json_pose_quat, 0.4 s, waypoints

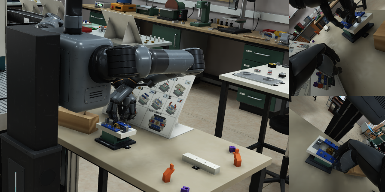R 331 31 94, 0 0 -100, -100 7 0, 17, tips 17 30 124, 25 64 125, 6 64 124, -13 40 66. L 455 126 43, 1 0 -100, 9 100 0, 19, tips 17 -29 123, 25 -64 125, 6 -64 125, -13 -41 67. Base. Camera -892 -1221 734, 71 64 -29, 69 -72 8
{"right": {"position": [0.331, 0.031, 0.094], "rotation": [0.001, 0.680, -0.733, 0.000], "gripper": 0.017, "thumb": [0.017, 0.030, 0.124], "index": [0.025, 0.064, 0.125], "middle": [0.006, 0.064, 0.124], "ring": [-0.013, 0.040, 0.066]}, "left": {"position": [0.455, 0.126, 0.043], "rotation": [0.003, 0.044, 0.999, -0.001], "gripper": 0.019, "thumb": [0.017, -0.029, 0.123], "index": [0.025, -0.064, 0.125], "middle": [0.006, -0.064, 0.125], "ring": [-0.013, -0.041, 0.067]}, "base": [0.000, 0.000, 0.000]}

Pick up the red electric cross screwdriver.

{"right": {"position": [0.331, 0.032, 0.119]}, "left": {"index": [0.025, -0.065, 0.125]}}
